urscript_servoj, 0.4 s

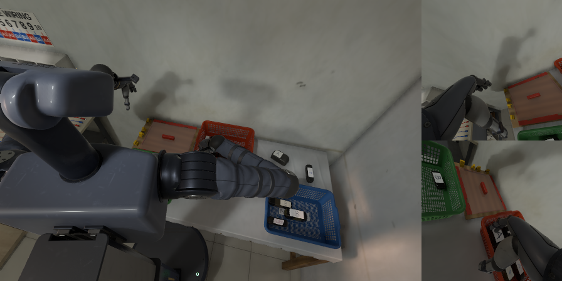R joints 13 61 -47 116 37 -49 24, 410 -249 892, -9 -6 -99, 88 46 -10, 79, tips 15 0 125, 24 93 126, 7 93 126, -10 40 66, -21 39 60. L joints 66 30 -58 113 41 -102 63, 541 93 1167, 0 0 -100, -100 0 0, 96, tips 15 12 123, 21 -106 124, 4 -106 125, -13 -107 122, -28 -104 102. Torso joints 839. Base. Camera -150 -250 1780, 60 -2 -80, -1 -100 2
servoj([0.2319, 1.0601, -0.8196, 2.0303, 0.6407, -0.8616, 0.4238]) # right
rq_move(46) # right
set_thumb([0.015, 0.000, 0.125]) # right
set_index([0.024, 0.093, 0.126]) # right
set_middle([0.007, 0.093, 0.126]) # right
set_ring([-0.010, 0.040, 0.066]) # right
set_little([-0.021, 0.039, 0.060]) # right
servoj([1.1606, 0.5212, -1.0057, 1.9773, 0.7236, -1.7769, 1.0935]) # left
rq_move(0) # left
set_thumb([0.015, 0.012, 0.123]) # left
set_index([0.021, -0.106, 0.124]) # left
set_middle([0.004, -0.106, 0.125]) # left
set_ring([-0.013, -0.107, 0.122]) # left
set_little([-0.028, -0.104, 0.102]) # left
set_torso([0.839])
set_base([0.000, 0.000, 0.0000])

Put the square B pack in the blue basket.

servoj([0.2877, 0.9689, -0.9658, 2.1467, 0.6200, -0.9675, 0.2818]) # right
set_thumb([0.015, 0.000, 0.124]) # right
set_index([0.023, 0.093, 0.125]) # right
set_middle([0.007, 0.094, 0.125]) # right
servoj([1.1617, 0.5214, -1.0047, 1.9776, 0.7248, -1.7779, 1.0934]) # left
set_base([0.000, 0.000, 0.0002])
